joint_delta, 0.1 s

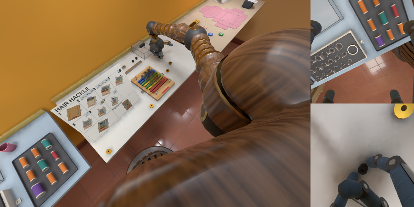R joints 42 79 -104 46 75 -74 -79, 829 -584 21, 0 -26 -96, 2 96 -26, 103, tips 0 -148 155, 24 0 181, 0 -26 114, -26 0 181. L joints 104 91 -77 118 97 -101 135, 413 621 336, 0 0 -100, 50 -87 0, 195, tips 0 110 179, 110 0 179, 0 -110 179, -110 0 179. Torso joints 341. Base. Camera 89 -35 767, 40 -27 -88, -56 -83 0

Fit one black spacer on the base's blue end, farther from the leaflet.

R498499500495500501498499t500498498i489500497m500500500r509500498 B500500500
